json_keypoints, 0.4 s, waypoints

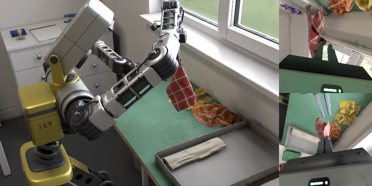R 489 -44 320, 14 0 -99, 70 70 10, 2. L 468 19 215, 75 -64 -19, 65 76 0, 16. Base. Camera -151 -1078 875, 35 79 -50, 90 -44 -5
{"right": {"points": [472.7, -43.3, 439.3, 481.6, -51.5, 319.4, 497.3, -35.9, 321.6]}, "left": {"points": [378.2, 95.5, 237.8, 479.6, 32.9, 215.1, 456.4, 5.6, 215.0]}, "base": [0.0, 0.0, 0.000]}

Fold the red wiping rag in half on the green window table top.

{"right": {"points": [472.7, -43.4, 439.3, 482.4, -50.8, 319.5, 496.5, -36.7, 321.5]}, "left": {"points": [389.9, 86.3, 234.2, 491.7, 23.5, 213.7, 468.5, -3.8, 213.7]}}
